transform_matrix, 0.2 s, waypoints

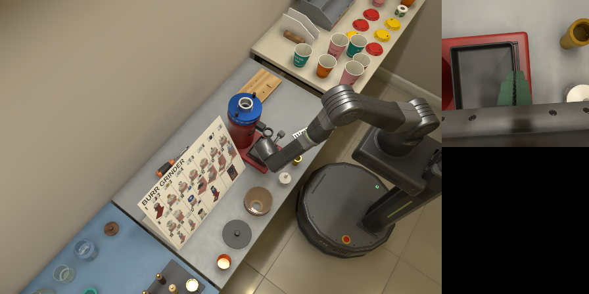R 455 305 64, 1 -44 -90, -100 -1 0, 2. Base. Camera 235 1036 1450, 27 -39 -88, -79 -61 3
matrix: 0.011 -1.000 0.009 0.455 -0.898 -0.014 -0.440 0.305 0.440 -0.003 -0.898 0.064; gripper: 0.002
base: 0.000 0.000 0.000

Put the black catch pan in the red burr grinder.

matrix: 0.011 -1.000 0.010 0.453 -0.898 -0.014 -0.440 0.304 0.440 -0.004 -0.898 0.060; gripper: 0.000
